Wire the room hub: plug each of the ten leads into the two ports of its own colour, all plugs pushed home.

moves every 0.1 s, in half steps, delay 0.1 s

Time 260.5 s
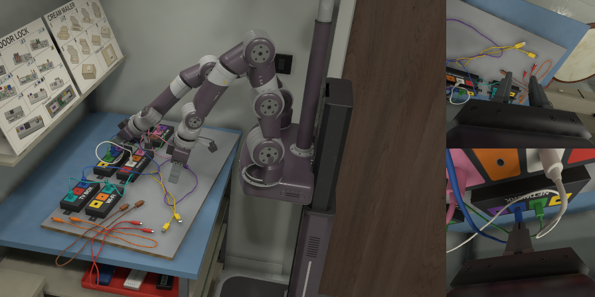C531 R404748667432569522470501405002e496662661 L470721574476597502489500401036e528611577

hold
hold
R502498501500500500512
R500498503
R497498503498500493500
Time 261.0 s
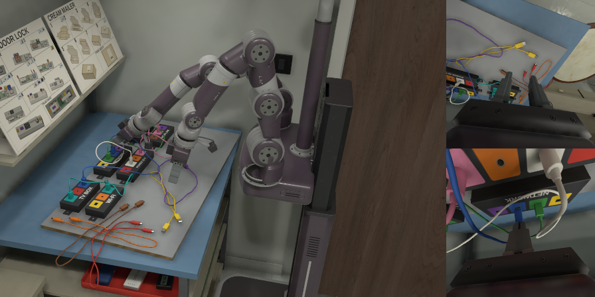C531 R404748667432569522470501405014e496662661 L470721574476597502489500401036e528611577

R495496503495500485500
R495498503493500484500
R496500505493500486500
R497498503495500490500
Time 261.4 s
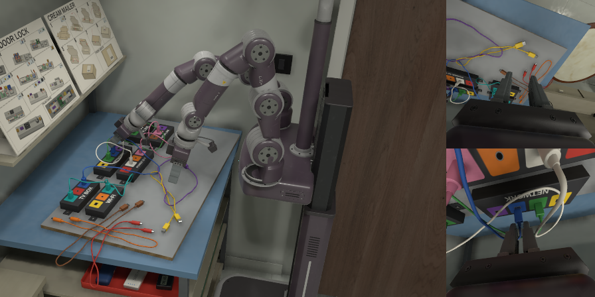C531 R402748667439577519470501405014e491659662 L470720574476597502489500401036e528611577

hold
hold
R500496503502500501493
R500496503502500501493
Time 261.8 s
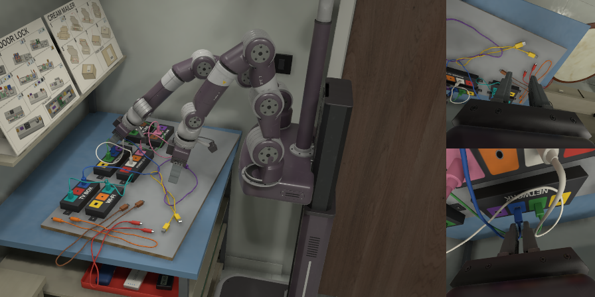C531 R402748667442579518470500405014e489658663 L470720574476597502489500401036e528611577

hold
hold
hold
hold
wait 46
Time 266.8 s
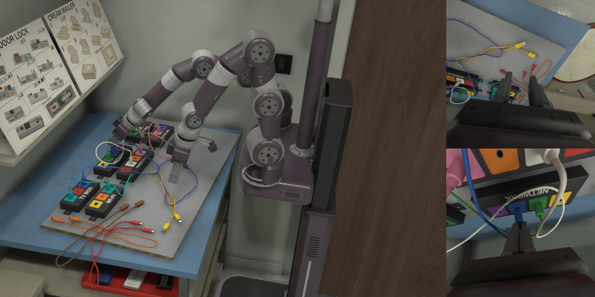C531 R402748667442579519470500405006e489658663 L470720574476597502489500401036e528611577

R504508501
R507520501498500499500
R512532502498500496500
R512542502498500493500
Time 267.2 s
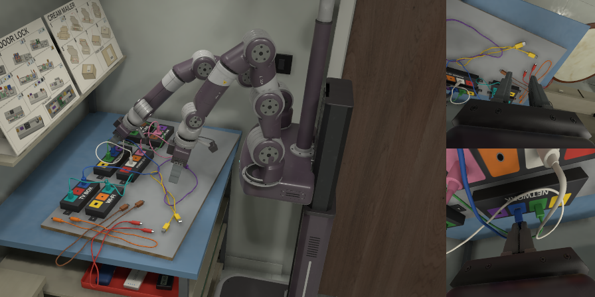C531 R403749667441579518470500404006e489658663 L471720574476597502489500401036e528611577

R512540502
R513544503
hold
R512540502
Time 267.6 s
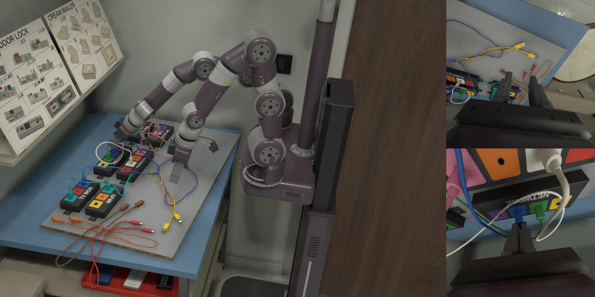C531 R403750667441579518471499404006e489659663 L471720574476597502489500401036e527611577

R507530504
R505522504500500494500
R505520504
hold
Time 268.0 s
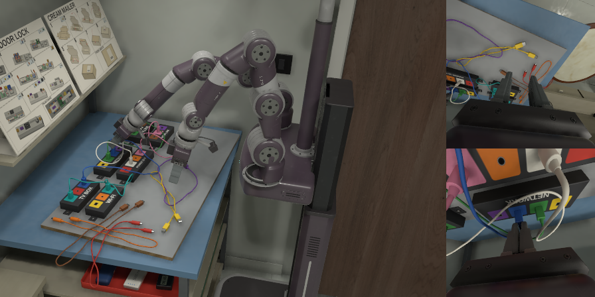C531 R403750667441579518471500404006e489659663 L471720574476597502489500401036e528611577

hold
R503510503501500498514
R503500503500500500500
R510490501
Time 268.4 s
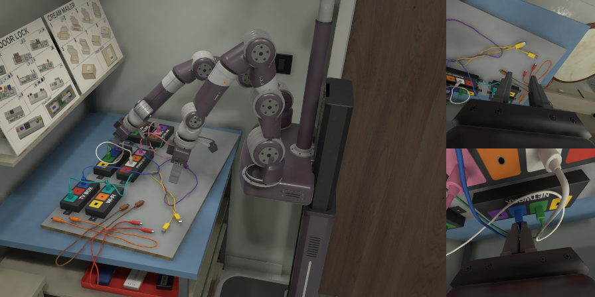C531 R403750667441579518471500404020e489659663 L470720574476597502489500401036e528611577

R518470497
R533440492
R547416488500498500500
R550410487500492497500
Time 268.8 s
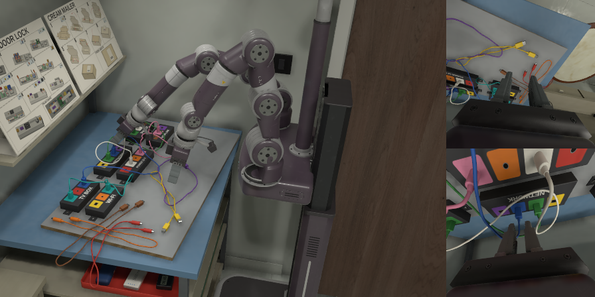C531 R408743666442580517471499404020e493652662 L470721574476597502489500401036e528611577

R549422486498484490515
R544460488497478485500
R537490490498472480500
R535504490498470477500
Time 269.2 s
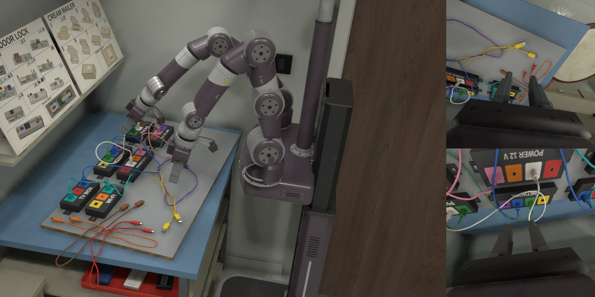C531 R417729663446584509484500401035e502637664 L470720574476597502489500401036e528611577

R535508490498468480500
R537508490498468480500
R536506491501468480500
R535508490501468480500
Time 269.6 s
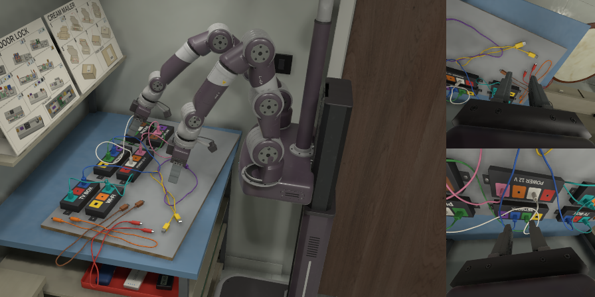C531 R424731661459591497507500400035e503634666 L470720574476597502489500401036e528611577

R533508492501468480500
R534508494504470480500
R535508496506470481500
R536508494508470481500
